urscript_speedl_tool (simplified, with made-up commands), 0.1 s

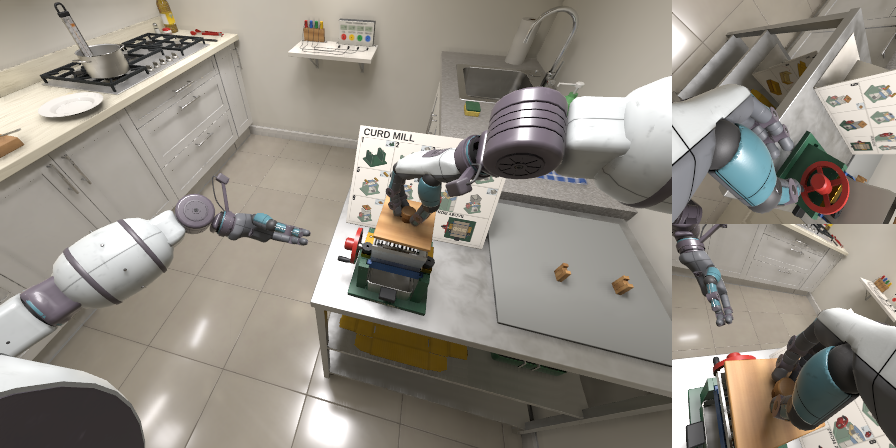R 148 400 388, 0 100 0, -55 0 84, 19, tips 21 38 153, 34 75 154, 9 79 155. L -96 551 450, 96 1 -27, -13 -86 -48, 38, tips 21 -29 153, 34 -87 155, 9 -87 155. Base. Camera 1546, 0 75 66, 100 0 0

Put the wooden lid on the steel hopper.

right: speedl(in_tool([0.004, -0.004, 0.012, -0.12, -0.08, -0.18]), a=5)
right: rq_move(246)
right: set_thumb([0.000, 0.000, 0.000])
right: set_index([0.000, 0.000, 0.000])
right: set_middle([0.000, 0.000, 0.000])
left: speedl(in_tool([0.000, 0.000, 0.000, 0.00, 0.00, 0.00]), a=5)
left: rq_move(174)
left: set_thumb([0.000, 0.000, 0.000])
left: set_index([0.000, 0.000, 0.000])
left: set_middle([0.000, 0.000, 0.000])
set_base([0.000, 0.000, 0.00])
